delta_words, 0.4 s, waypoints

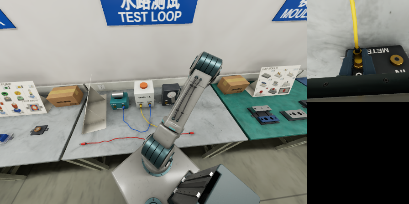R 205 743 602, -4 94 33, -99 -1 -10, 14. Base. Head -42 50. Camera 805, 0 76 64, 100 0 0

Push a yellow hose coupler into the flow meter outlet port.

R left 1 away 16 tipaway 1 close 14 B500500500 E501500
